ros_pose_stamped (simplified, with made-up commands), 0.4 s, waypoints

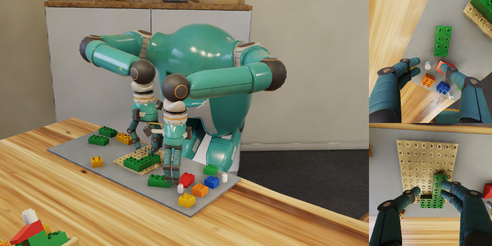R 532 66 62, 0 2 -100, 8 100 2, 40, tips 0 -29 145, 12 28 146, -12 28 146. L 633 227 63, 0 0 -100, -94 -33 0, 40, tips 0 29 145, 12 -29 146, -12 -29 146. Base. Camera 1433 666 552, -83 -43 -36, -47 88 3
right_pose: {position: {x: 0.5322, y: 0.0665, z: 0.0617}, orientation: {x: -0.038, y: -0.999, z: -0.011, w: 0.001}}
right_gripper: {position: 0.0400}
right_thumb: {thumb_x: 0.0000, thumb_y: -0.0290, thumb_z: 0.1449}
right_index: {index_x: 0.0115, index_y: 0.0280, index_z: 0.1463}
right_middle: {middle_x: -0.0115, middle_y: 0.0282, middle_z: 0.1463}
left_pose: {position: {x: 0.6327, y: 0.2265, z: 0.0631}, orientation: {x: -0.815, y: 0.579, z: 0.002, w: 0.000}}
left_gripper: {position: 0.0404}
left_thumb: {thumb_x: 0.0000, thumb_y: 0.0290, thumb_z: 0.1453}
left_index: {index_x: 0.0115, index_y: -0.0285, index_z: 0.1461}
left_middle: {middle_x: -0.0115, middle_y: -0.0285, middle_z: 0.1461}
base: {forward: 0.0000, left: 0.0000, turn_left: 0.000}

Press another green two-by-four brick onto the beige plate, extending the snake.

right_pose: {position: {x: 0.4938, y: -0.0103, z: 0.0624}, orientation: {x: 0.196, y: -0.981, z: -0.006, w: 0.003}}
right_gripper: {position: 0.0405}
right_thumb: {thumb_x: 0.0000, thumb_y: -0.0284, thumb_z: 0.1448}
right_index: {index_x: 0.0115, index_y: 0.0275, index_z: 0.1462}
right_middle: {middle_x: -0.0115, middle_y: 0.0285, middle_z: 0.1462}
left_pose: {position: {x: 0.6181, y: 0.1859, z: 0.0573}, orientation: {x: -0.815, y: 0.579, z: 0.003, w: 0.000}}
left_gripper: {position: 0.0408}
left_thumb: {thumb_x: 0.0000, thumb_y: 0.0293, thumb_z: 0.1454}
left_index: {index_x: 0.0115, index_y: -0.0289, index_z: 0.1462}
left_middle: {middle_x: -0.0115, middle_y: -0.0289, middle_z: 0.1462}
